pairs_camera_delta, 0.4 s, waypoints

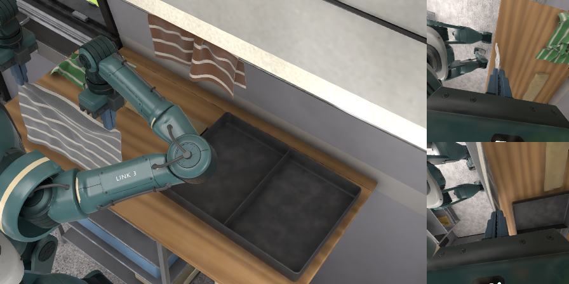R -240 -44 1350, -2 65 76, 61 -59 53, 1. L -476 -157 1447, -2 65 76, 61 -59 53, 3. Base. Camera 1290, 0 -63 -78

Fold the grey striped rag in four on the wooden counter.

R: position x=+16 y=+2 z=+35 rotation rx=+1.7 ry=+1.1 rz=-0.9 grip=-1 | L: position x=+26 y=-10 z=+42 rotation rx=+2.3 ry=+1.0 rz=-0.8 grip=-3 | base forward=+0 left=+0 turn_left=+0.0
